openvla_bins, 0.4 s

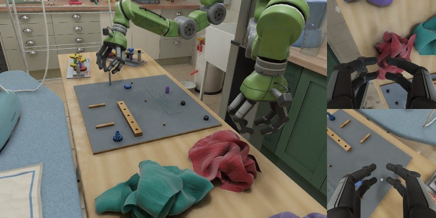R -227 -165 1009, -28 96 -5, -90 -25 35, 21, tips 18 -19 147, 18 19 147, -18 19 147, -18 -19 147. L 215 51 597, -5 87 49, -99 1 -10, 17, tips 18 16 131, 18 -16 131, -18 -16 130, -18 16 130. Base. Camera 454, 4 -87 -49

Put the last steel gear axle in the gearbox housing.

128 134 132 128 128 128 44 128 128 128 128 128 128 128 128 128 128 128 128 128 128 128 128 128 128 34 128 128 128 128 128 128 128 128 128 128 128 128 128 128 128
